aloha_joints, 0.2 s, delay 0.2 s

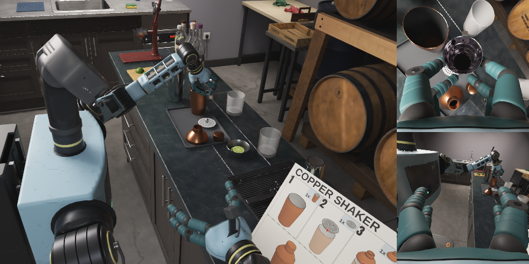R joints 12 43 21 124 -38 90 -136, 306 -183 309, -19 98 -7, 98 19 10, 112, tips 19 -66 131, 19 66 131, -19 66 131, -19 -66 131. L joints 45 59 -8 84 -136 93 -38, 561 558 178, 49 26 -83, 78 -56 28, 38, tips 19 27 131, 19 -27 131, -19 -15 129, -19 15 129. Torso joints 718. Base. Camera 131 -642 812, 26 79 -55, 96 -28 6
[0.778, 1.029, -0.142, 1.460, -2.375, 1.626, -0.657, 0.34, 0.019, 0.027, 0.131, 0.019, -0.027, 0.131, -0.019, -0.015, 0.129, -0.019, 0.015, 0.129, 0.210, 0.754, 0.365, 2.168, -0.663, 1.576, -2.378, 1.00, 0.019, -0.066, 0.131, 0.019, 0.066, 0.131, -0.019, 0.066, 0.131, -0.019, -0.066, 0.131, 0.718, 0.000, 0.000, 0.000]

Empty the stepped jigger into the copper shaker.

[1.053, 0.955, -0.294, 1.164, -2.524, 1.625, -0.621, 0.20, 0.019, 0.015, 0.128, 0.019, -0.009, 0.126, -0.019, -0.009, 0.127, -0.019, 0.009, 0.127, 0.210, 0.754, 0.367, 2.169, -0.661, 1.576, -2.378, 1.00, 0.019, -0.066, 0.131, 0.019, 0.066, 0.131, -0.019, 0.066, 0.131, -0.019, -0.066, 0.131, 0.718, 0.000, 0.000, 0.000]
